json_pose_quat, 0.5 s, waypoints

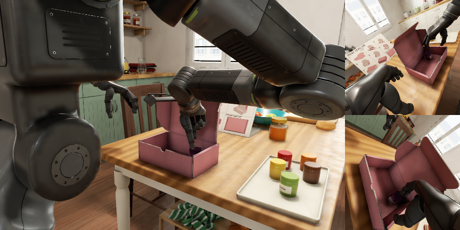R 412 -51 104, 18 -11 -98, 82 56 9, 55, tips 15 12 124, 24 82 126, 6 82 126, -10 41 66, -21 40 59. L 390 243 153, 0 -25 -97, -84 52 -14, 76, tips 15 -1 124, 21 -92 125, 4 -92 125, -13 -93 122, -28 -94 107. Base. Camera -218 -454 353, 78 59 -22, 61 -79 1
{"right": {"position": [0.412, -0.051, 0.104], "rotation": [0.108, 0.468, 0.877, -0.007], "gripper": 0.055, "thumb": [0.015, 0.012, 0.124], "index": [0.024, 0.082, 0.126], "middle": [0.006, 0.082, 0.126], "ring": [-0.010, 0.041, 0.066], "little": [-0.021, 0.040, 0.059]}, "left": {"position": [0.390, 0.243, 0.153], "rotation": [0.058, 0.477, -0.870, 0.110], "gripper": 0.076, "thumb": [0.015, -0.001, 0.124], "index": [0.021, -0.092, 0.125], "middle": [0.004, -0.092, 0.125], "ring": [-0.013, -0.093, 0.122], "little": [-0.028, -0.094, 0.107]}, "base": [0.000, 0.000, 0.000]}

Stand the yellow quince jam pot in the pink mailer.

{"right": {"position": [0.409, -0.165, 0.119], "rotation": [-0.006, 0.471, 0.879, -0.076], "index": [0.024, 0.081, 0.126], "little": [-0.021, 0.039, 0.059]}, "left": {"position": [0.390, 0.242, 0.153], "thumb": [0.016, -0.001, 0.124], "little": [-0.028, -0.095, 0.107]}}
